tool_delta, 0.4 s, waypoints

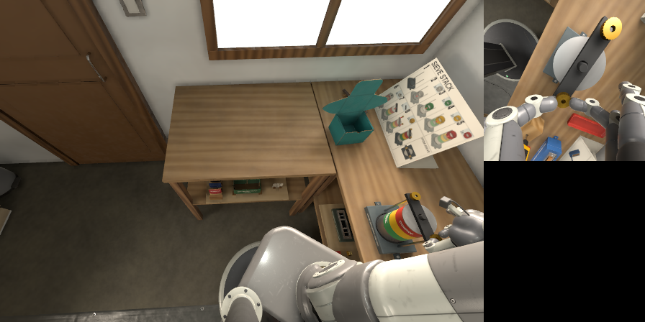R 583 665 100, 7 100 5, 85 -9 52, 19, tips 0 -24 158, 30 104 172, 0 19 161, -30 103 172. Base. Camera 875, 0 88 48, 100 0 0

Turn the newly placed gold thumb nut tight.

R498499501500492580485t500510495i500496502m500484491r500494503 B500500500
